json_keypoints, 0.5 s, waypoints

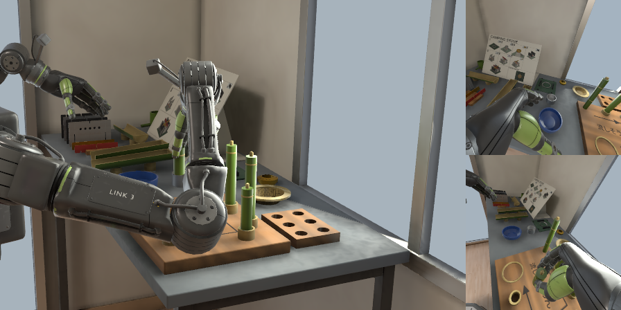R 453 -129 197, -17 33 -93, 88 47 0, 18, tips 15 29 124, 22 62 126, 4 62 125, -10 40 66, -21 39 59. L 449 250 216, 17 -68 -71, -97 -25 1, 96, tips 15 12 123, 21 -106 124, 4 -106 125, -13 -107 122, -28 -104 102. Base. Camera -388 -1268 582, 63 73 -27, 76 -65 2
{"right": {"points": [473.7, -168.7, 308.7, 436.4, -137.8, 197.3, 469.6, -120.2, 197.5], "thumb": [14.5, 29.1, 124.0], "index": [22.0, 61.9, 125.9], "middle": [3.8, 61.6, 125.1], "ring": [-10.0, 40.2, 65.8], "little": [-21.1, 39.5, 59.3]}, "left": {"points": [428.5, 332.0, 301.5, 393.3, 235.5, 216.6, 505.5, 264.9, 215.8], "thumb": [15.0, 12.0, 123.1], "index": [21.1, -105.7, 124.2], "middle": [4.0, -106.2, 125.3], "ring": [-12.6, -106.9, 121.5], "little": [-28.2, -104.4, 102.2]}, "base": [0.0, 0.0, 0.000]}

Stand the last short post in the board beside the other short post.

{"right": {"points": [435.0, -146.4, 241.1, 402.5, -112.7, 130.1, 422.1, -101.2, 130.2], "thumb": [15.7, 37.6, 121.8], "index": [21.2, 55.6, 124.2], "middle": [3.9, 60.5, 125.2], "ring": [-10.1, 40.2, 65.6], "little": [-21.5, 39.5, 59.2]}, "left": {"points": [428.4, 331.6, 301.8, 393.3, 235.1, 216.8, 505.5, 264.6, 216.1]}, "base": [0.0, 0.2, 0.000]}
